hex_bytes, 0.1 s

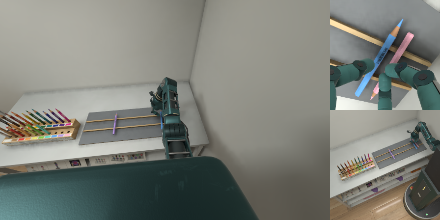R -17 653 479, 14 99 1, 99 -14 6, 12, tips 0 -26 152, 8 5 153, -7 4 153. Base. Head 85 52. Camera 717, 0 79 62, 100 0 0

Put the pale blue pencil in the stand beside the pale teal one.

8087F882E800800800EC2800800800800800800800800800800800800800800
